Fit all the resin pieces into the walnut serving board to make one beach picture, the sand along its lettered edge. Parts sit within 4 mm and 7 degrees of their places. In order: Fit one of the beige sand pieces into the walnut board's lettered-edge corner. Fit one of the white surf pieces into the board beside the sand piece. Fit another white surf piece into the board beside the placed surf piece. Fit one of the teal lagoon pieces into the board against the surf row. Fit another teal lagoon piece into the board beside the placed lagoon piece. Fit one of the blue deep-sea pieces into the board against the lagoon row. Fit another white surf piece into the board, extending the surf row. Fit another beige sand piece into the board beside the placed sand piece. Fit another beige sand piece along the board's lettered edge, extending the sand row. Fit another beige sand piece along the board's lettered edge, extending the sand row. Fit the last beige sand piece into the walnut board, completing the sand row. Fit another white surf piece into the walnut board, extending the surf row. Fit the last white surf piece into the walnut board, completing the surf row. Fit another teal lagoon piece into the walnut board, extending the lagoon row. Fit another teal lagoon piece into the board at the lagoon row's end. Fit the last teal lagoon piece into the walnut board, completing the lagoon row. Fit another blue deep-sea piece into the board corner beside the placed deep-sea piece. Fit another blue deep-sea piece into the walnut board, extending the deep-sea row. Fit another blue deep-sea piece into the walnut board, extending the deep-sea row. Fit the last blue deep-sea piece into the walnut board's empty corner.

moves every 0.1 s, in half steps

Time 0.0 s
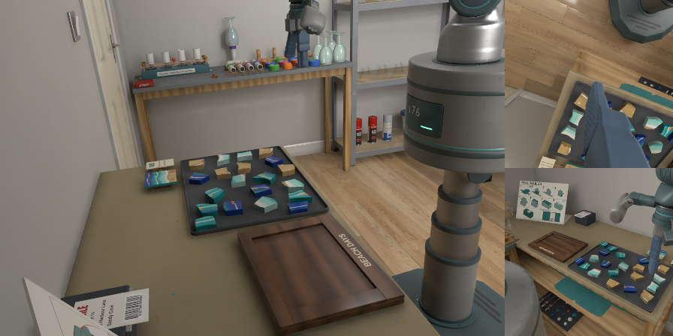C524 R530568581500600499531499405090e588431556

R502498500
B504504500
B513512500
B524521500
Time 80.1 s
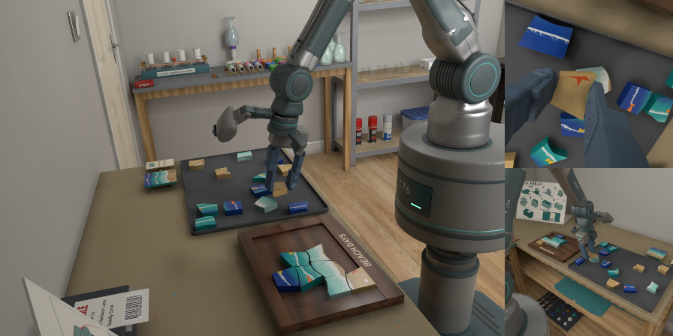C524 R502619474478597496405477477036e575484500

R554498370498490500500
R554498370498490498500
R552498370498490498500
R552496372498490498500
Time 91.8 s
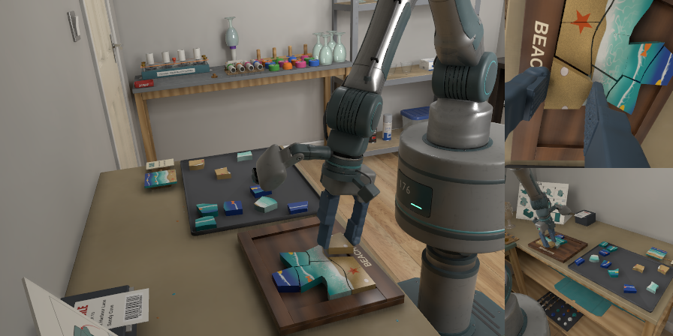C524 R524621418480598495405480475042e584490472

R501496504500500500500
hold
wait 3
R501496504
hold
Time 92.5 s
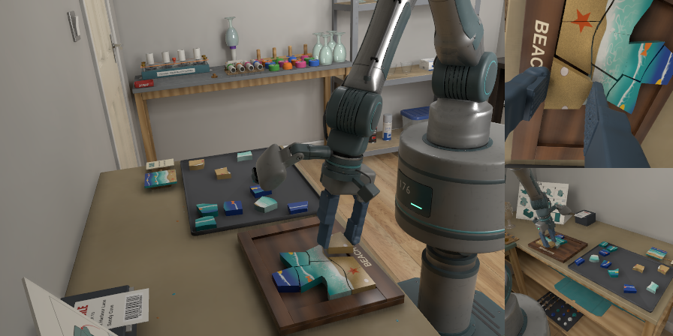C524 R524621418480598495405480475042e584490472

hold
hold
R501500504
R503504503
R502506502498500500500
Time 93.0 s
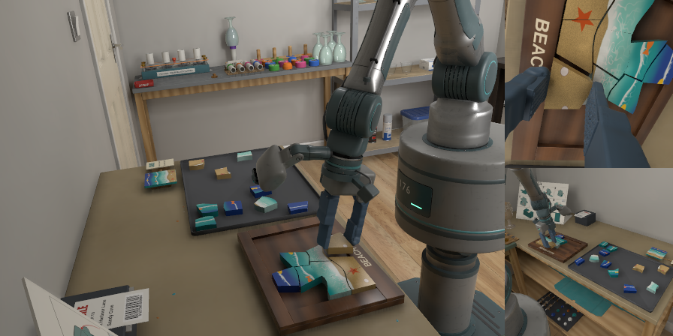C524 R524622419480598495405480475042e583491472

R502508502
R500508502
R498508500
R498506498
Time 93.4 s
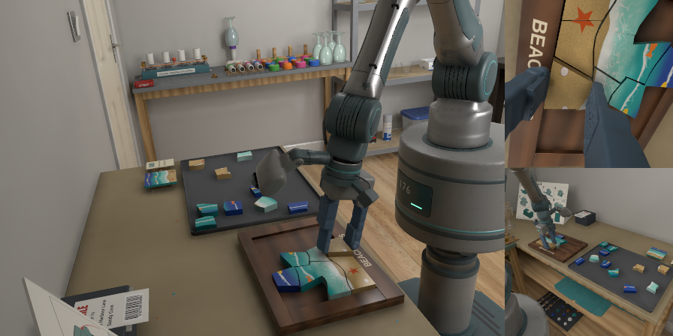C524 R524624418480598494405479475042e582492471

R500506500
R500504502
R500502502
R500500502500500500510
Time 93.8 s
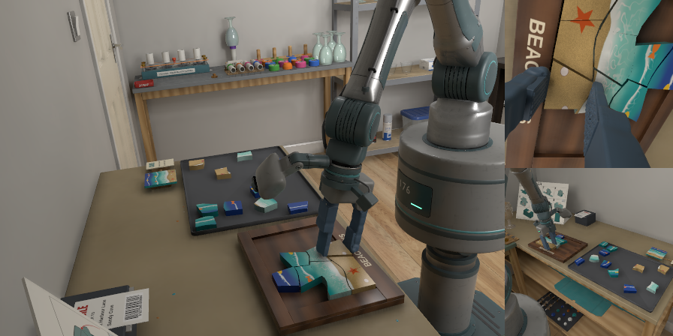C524 R524626418480598494405479475042e582493471

hold
hold
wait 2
R500498502500500500493
hold
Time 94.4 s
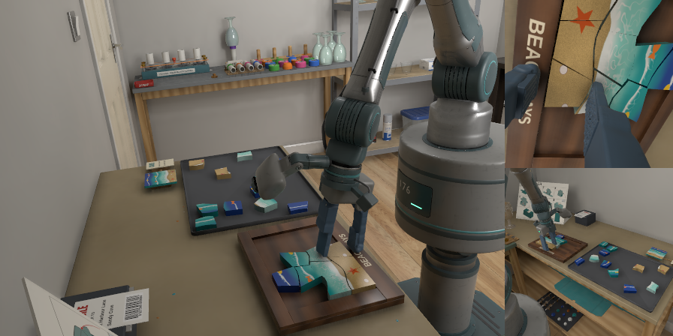C524 R524626418480598494405480475052e582493471

hold
hold
hold
R502482502
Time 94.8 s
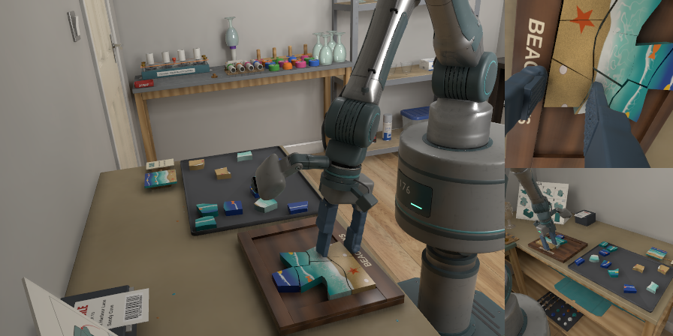C524 R524626418480598494405480475045e582493470

R501470504498498500494
R494470510498490500500
R484480520500478500500
R469490535502456500500
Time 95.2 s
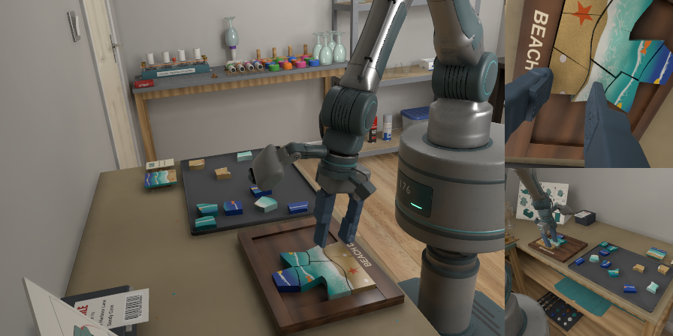C524 R522621420481598492408479467039e582490474

R458494550500438500500
R456496561500428500500
R459496564500424500500
R461496568500422500500
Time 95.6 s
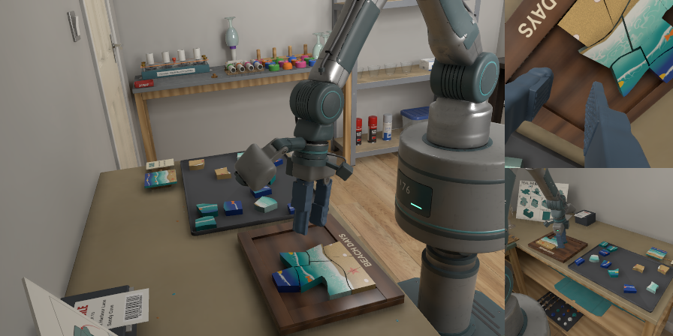C524 R513620431487598484434479427039e576489482

R462498572498422500500
R464498577498420500500
R467498585500418500500
R468496591500418500500
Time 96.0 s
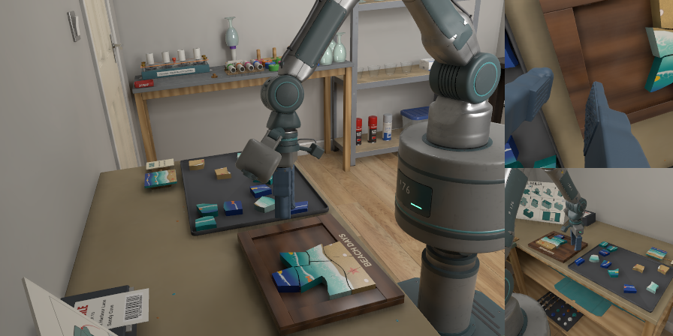C524 R505620447497598478485478404039e569491492

R468496597500418500500
R468498605500418498500
R466498610502418498500
R465498614502418500500
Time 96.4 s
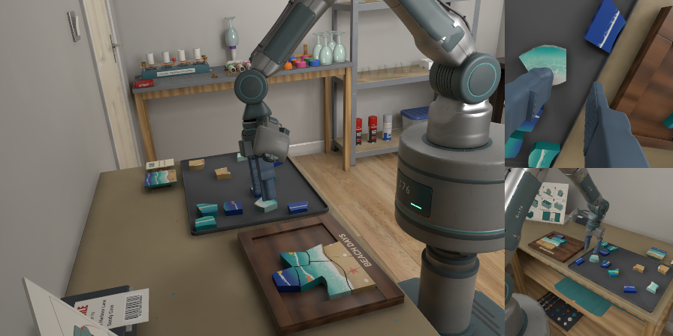C524 R497620469510597479542477412039e561494502

R462498619500416500500
R460498625502418498500
R455498631502418498500
R449498632502418498500
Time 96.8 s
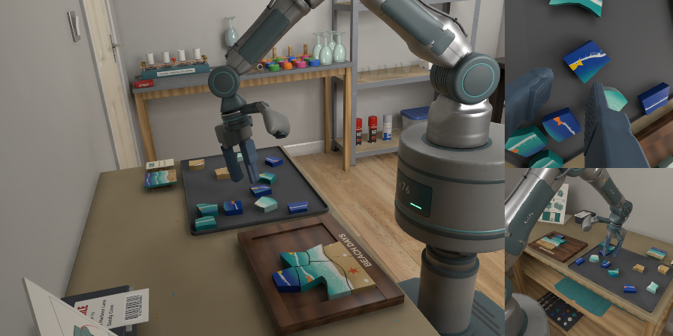C524 R488620495520597488584476452039e552501512

R443498635502418500500
R439500632504420499500
R438504628504424499500
R448510599504440499500
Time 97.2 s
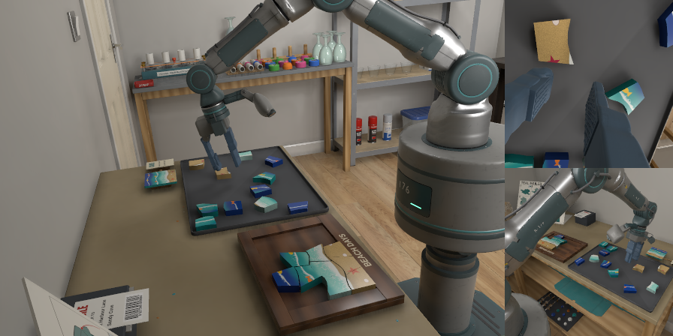C524 R475621522524597500597476506039e544511522

R463516567502460502500
R481512533502478502500
R492506510
hold
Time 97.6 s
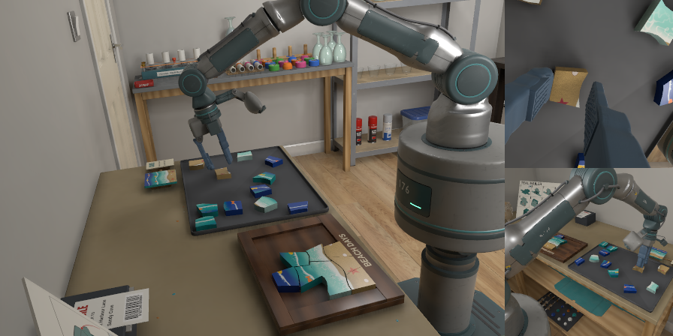C524 R470624532524597505594475525039e540517525

R502496498502500502500
hold
R502508498500500502500
R503522495498498502500
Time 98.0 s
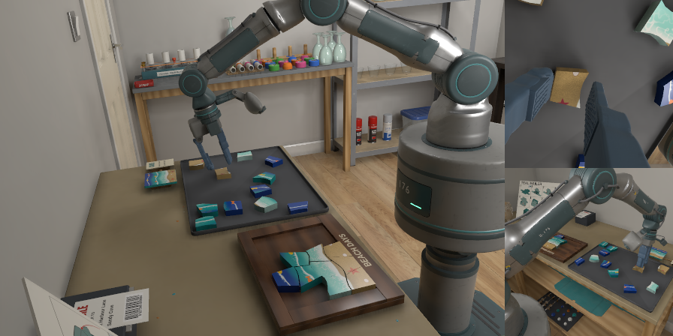C524 R470624532523597506594476525039e540517524

R503526495
R503518497
R502510500
R504502499500500500491
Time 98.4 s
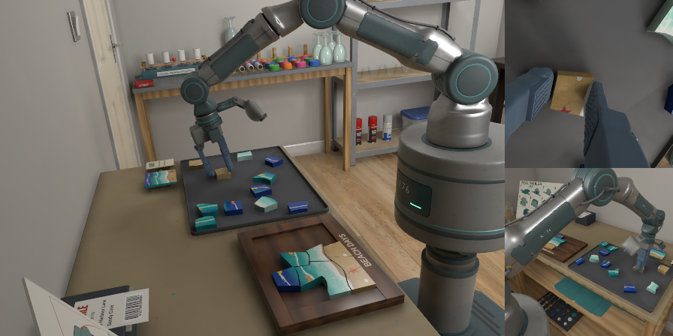C524 R470629531523597505594477526039e539519524

hold
hold
hold
hold
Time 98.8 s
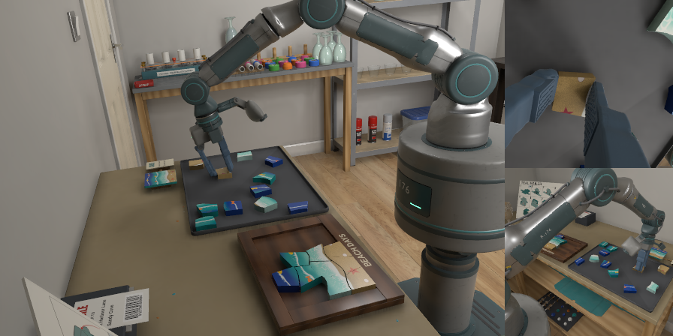C524 R470629531523597505594476526034e539519524

R502482500500500502495
R502462498
R510450488500508500500
R520456471500518500500
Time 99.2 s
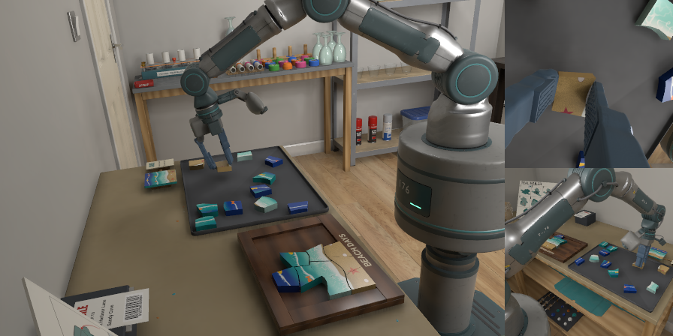C524 R471622530523597505595477522034e541516524

R538470439500538500500
R557482406500558500500
R567492385500572500500
R568496377498578500500
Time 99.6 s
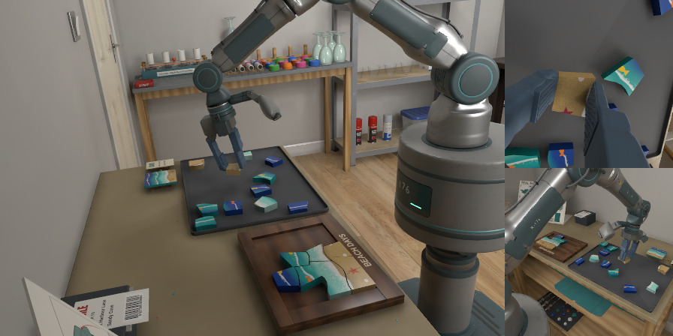C524 R482619510522597496595477479034e548506518

R563498374496580501500
R557498375496582501500
R551498378498582500500
R546498382498582500500
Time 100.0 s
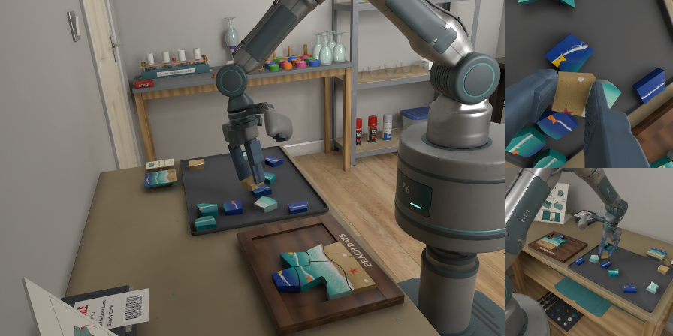C524 R494619484516597484567477429034e556497509

R543498386498582502500
R540498393497582503500
R538496400497582503500
R535496405498582500500
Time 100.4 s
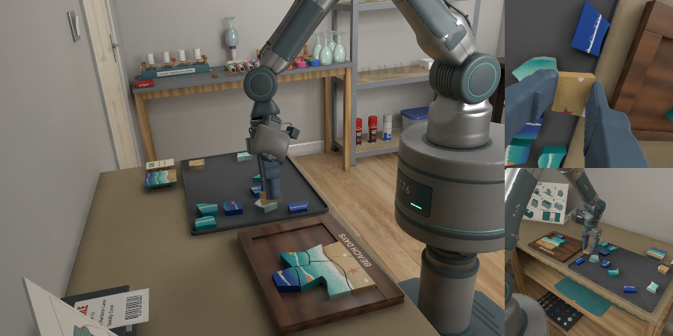C524 R502619463504597478515477404034e565491501

R534498411498582500500
R533498417498582502500
R535496427498580502500
R535496433498578502500
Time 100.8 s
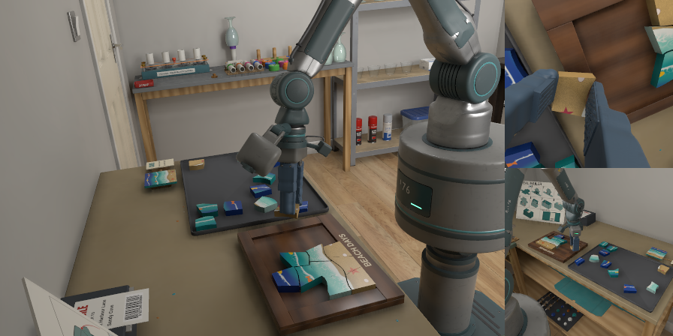C524 R509619446490597480458477412034e573487492

R534496441498576502500
R536498449498572502500
R539498455498568500500
R542498456498568500500
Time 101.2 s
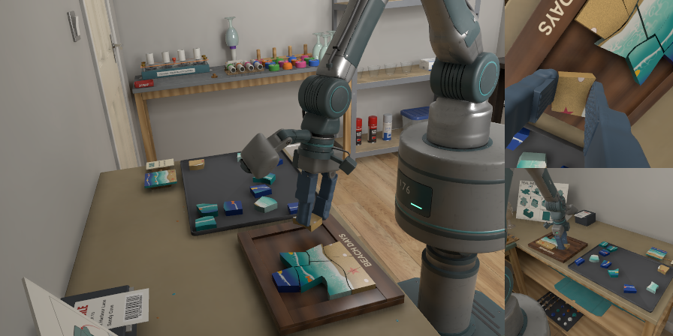C524 R517619435481597487420477444034e580486485

R541500462498566500500
R533504472498550500500
R523506485500532500500
R511504496500516500500
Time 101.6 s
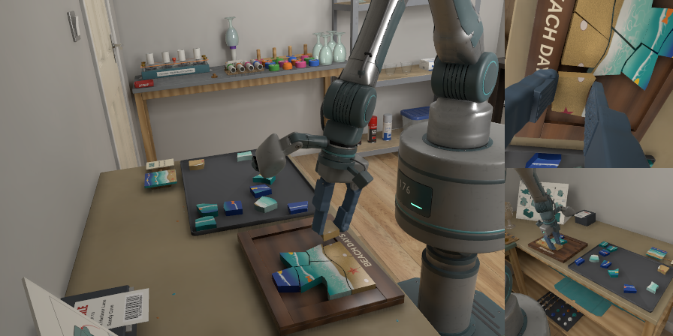C524 R523621429477597493407476472034e584486479

hold
hold
hold
R502498502498502500500
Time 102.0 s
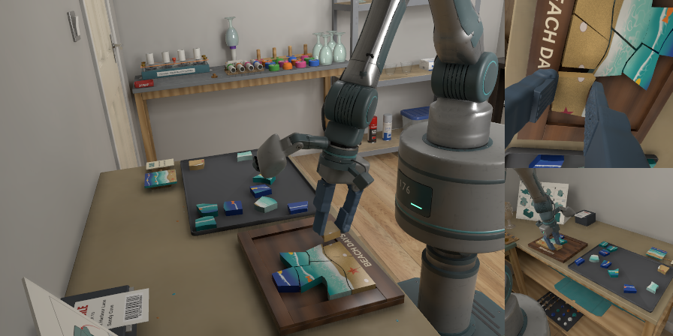C524 R523621429477597493407476473034e584487478

R502502502496504501500
R502506502496504501500
R500510502
R500510502
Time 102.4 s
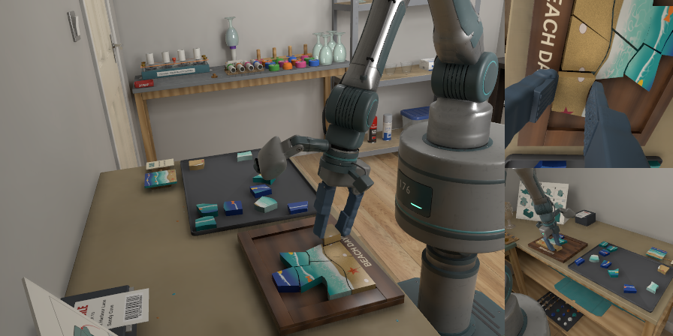C524 R524623429477597492406476476034e584487478

R498508500
R498504498
R498504498
R500506500
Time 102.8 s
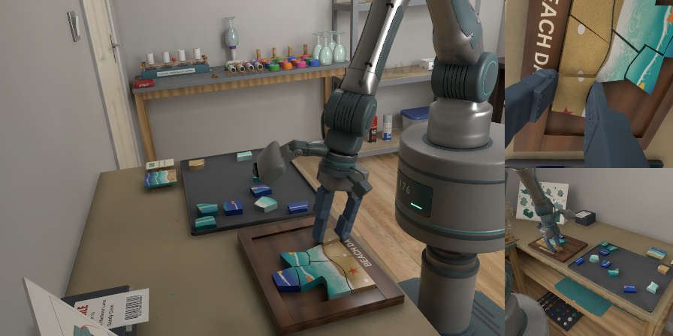C524 R523625429477597492406476476034e583488477

hold
R500500502498500500510
R500498502498500500503
hold
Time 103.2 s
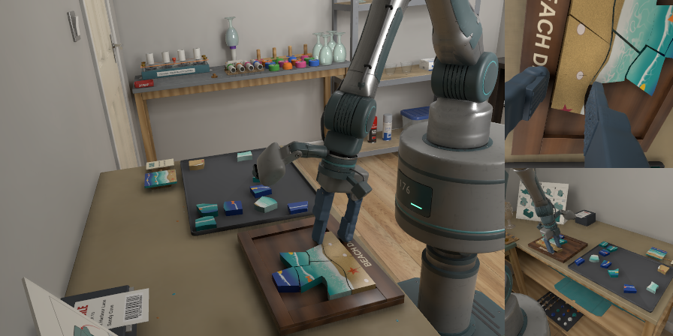C524 R523625429477597491406475476038e582489477

R502498502
hold
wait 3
R500484502
R499470504500500500511
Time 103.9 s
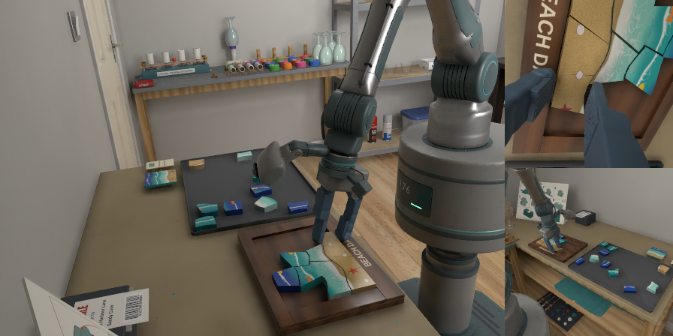C524 R523624428477597491406475476037e582488477

R491468514500496500500
R480476529500490500500
R460486554502480500500
R444492573502470500500
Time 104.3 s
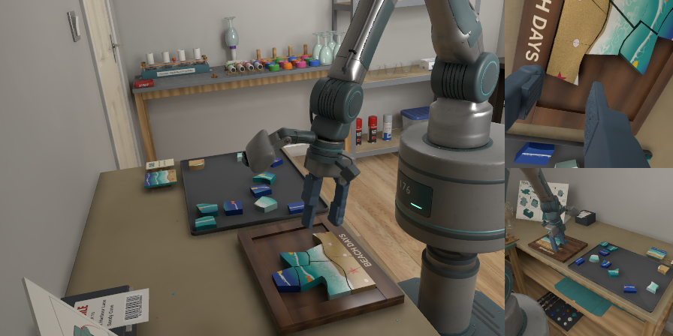C524 R517620436478597490409476466048e582486482

R433496588502464500500
R430498595502462500500
R429498597502460500500
R429498599502460500500
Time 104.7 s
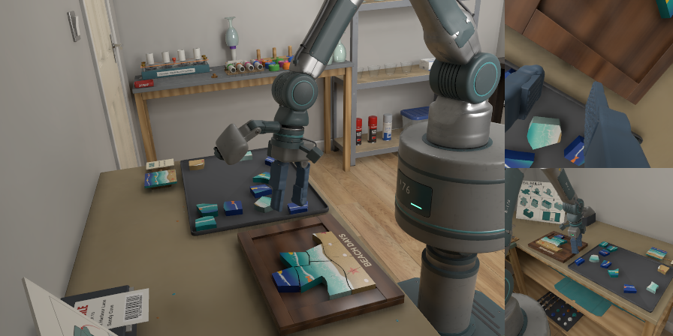C524 R501620456482597485422477442048e574487493

R432498601502460500500
R432498601502462500500
R432498601502462500500
R434500602502460500500
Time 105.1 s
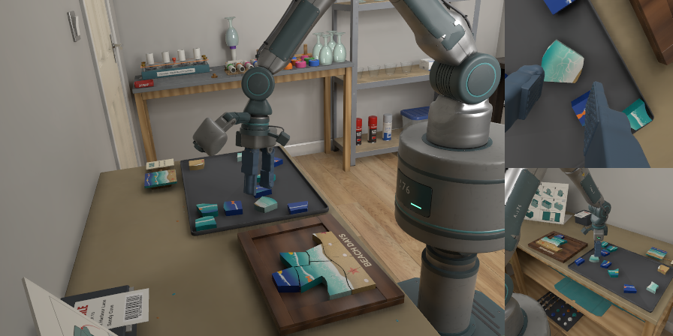C524 R486620477488597481442477422048e564491504

R435498604502460500500
R433498607502462502500
R433498607502462502500
R435500606502462500500
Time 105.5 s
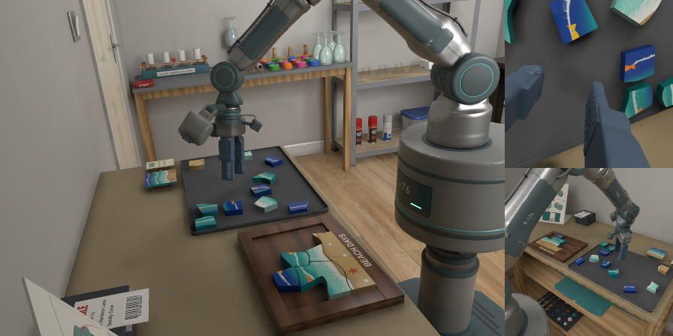C524 R471620499493597479466478409048e554498516

R433500609502462500500
R433498609502462502500
R434498610502462502500
R434498610502462502500
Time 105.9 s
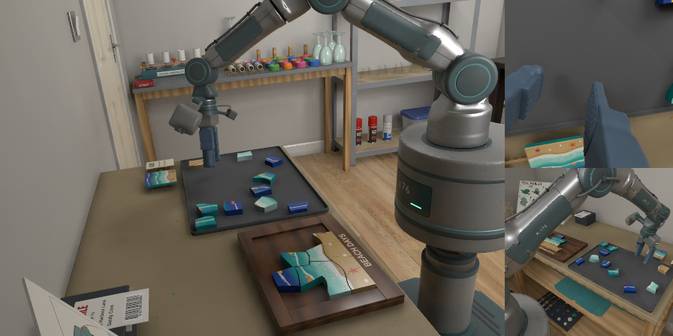C524 R457620523499598478494478403048e544511527

R435502606502464502500
R441506597502468502500
R456514573502476500500
R473518547502486502500
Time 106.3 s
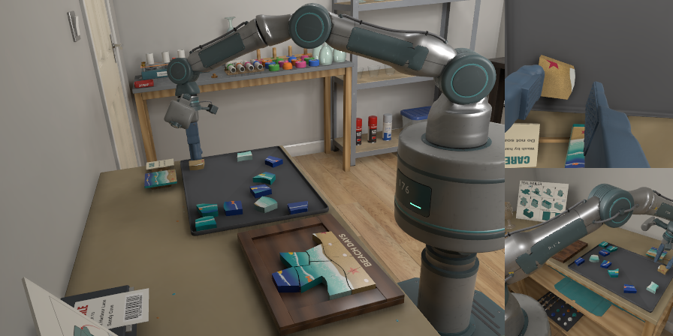C524 R445623541504598479515479403048e535532537

R490512519502494502500
R499500504
hold
hold
hold
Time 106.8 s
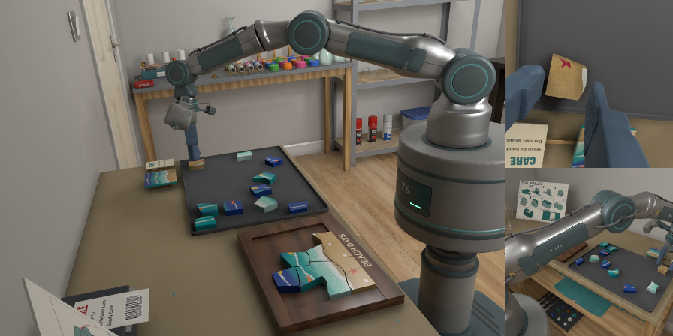C524 R444624543504598480516480403048e533536539

hold
R503496495
R503496493
hold
hold
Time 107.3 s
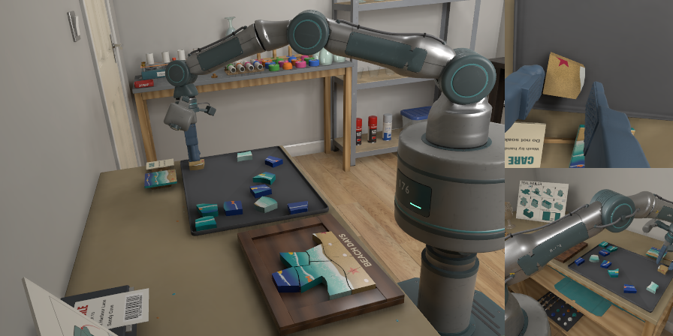C524 R444624542504598480516480403048e533536538

hold
R504508501500498500500
R505520503
R504522501
R504514499498500502500
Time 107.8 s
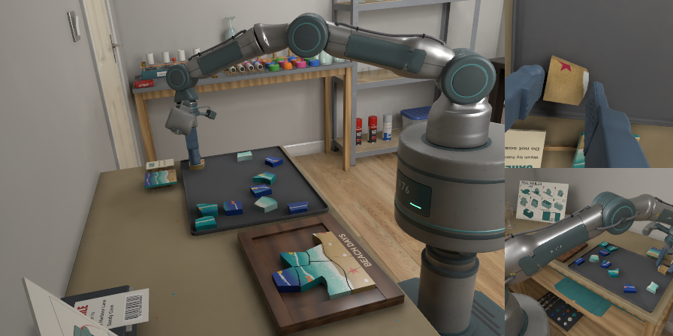C524 R445628543504598480517480404048e533538539

hold
R504500499500500500491
hold
hold
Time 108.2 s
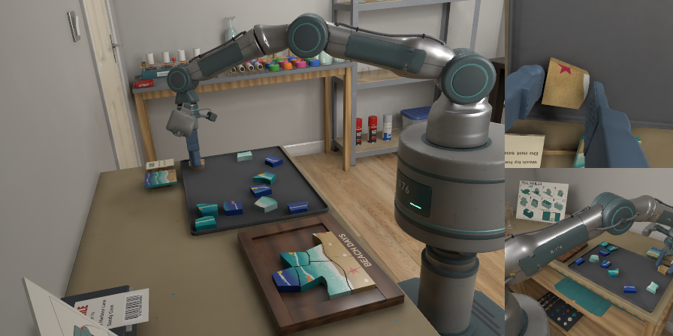C524 R445629542504598479517479404047e533538539

hold
hold
hold
R502494500500500502495
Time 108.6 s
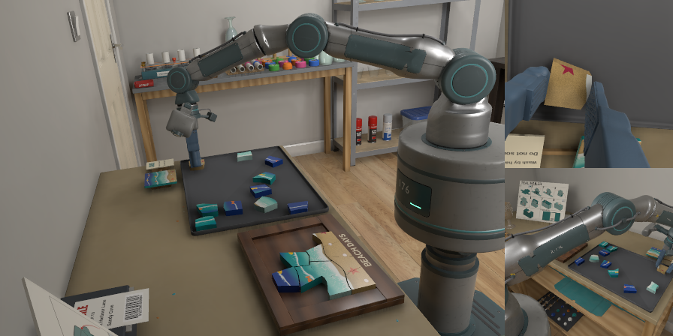C524 R445629542504598479517479404042e533538539

R502476500
R505456497
R513450483500506500500
R523460464500512500500
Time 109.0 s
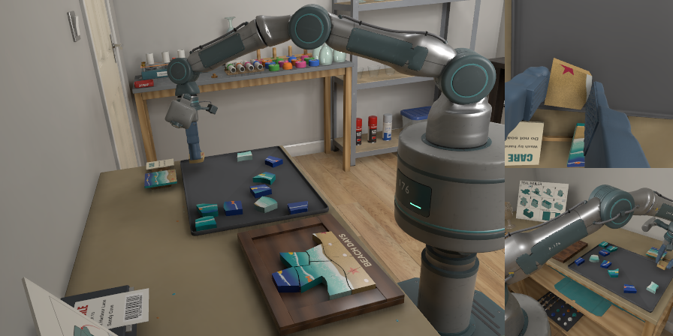C524 R446622540502598479514479403042e534532538

R539474436500522500500
R557484412500532500500
R567492395500538500500
R570494391500540500500
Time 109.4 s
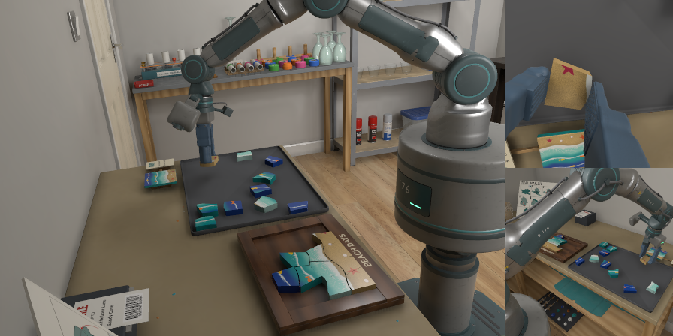C524 R457619522498598480491480403042e543514529

R570498391500542500500
R570496391500542500500
R571496393498542500500
R571496395498542500500
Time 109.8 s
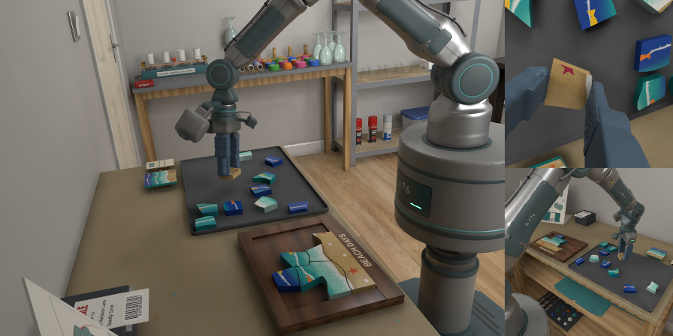C524 R472619499491598481461479410042e553499517

R572498396500542500500
R572496396500540500500
R572496398498540500500
R575496400498542500500
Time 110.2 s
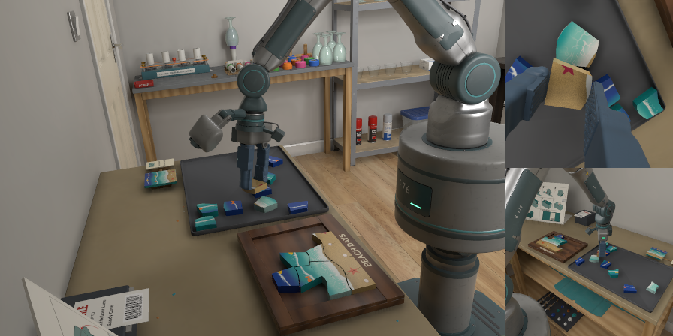C524 R487619478486598485436479426042e563491506

R575498402500542500500
R575498402500542500500
R575498404498542500500
R576496406498542500500
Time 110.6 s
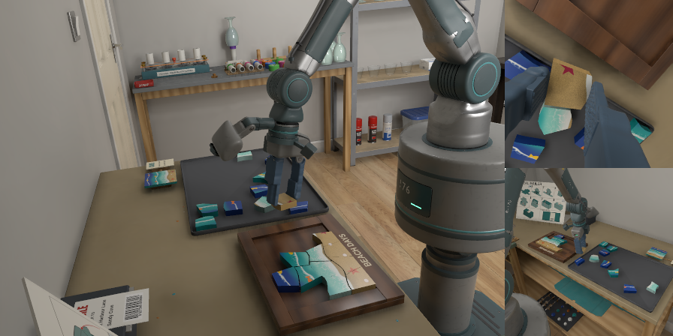C524 R503619457482598490416479449042e573487495

R575498410498542498500
R571502419500538498500
R552506440500528500500
R535508462498518500500
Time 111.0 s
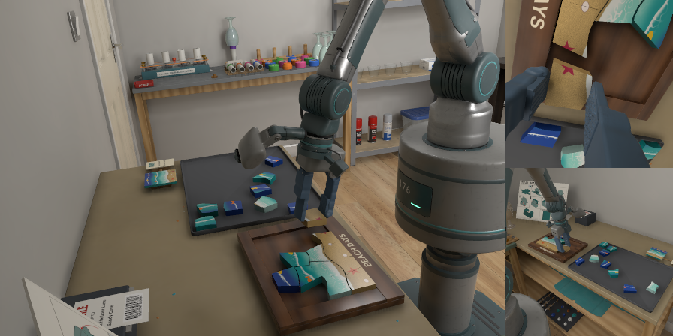C524 R516620441480598495407479471042e580486485

R517504484498510498500
hold
hold
hold
hold
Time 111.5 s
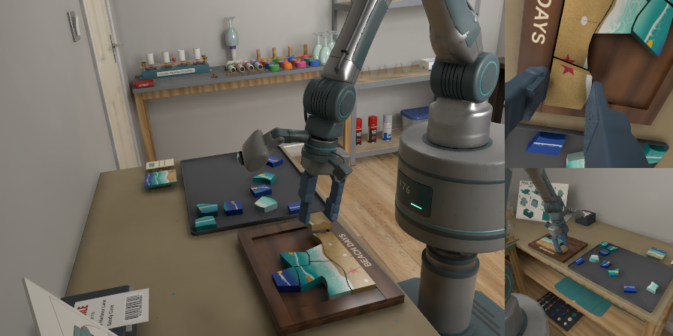C524 R517621440481598495406480473042e581486483

hold
R501498504
R501498506
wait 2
R500496502
hold
